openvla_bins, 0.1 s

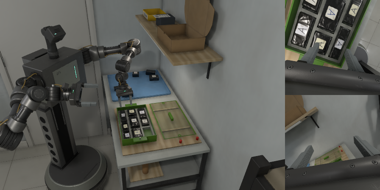R -241 -2 1162, 100 2 10, 5 76 -65, 110. L -122 69 1668, 12 96 26, -94 20 -29, 69. Base. Camera 1919, 0 -84 -55

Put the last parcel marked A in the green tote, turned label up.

128 128 128 128 128 128 255 142 115 139 124 114 116 171 128 128 128
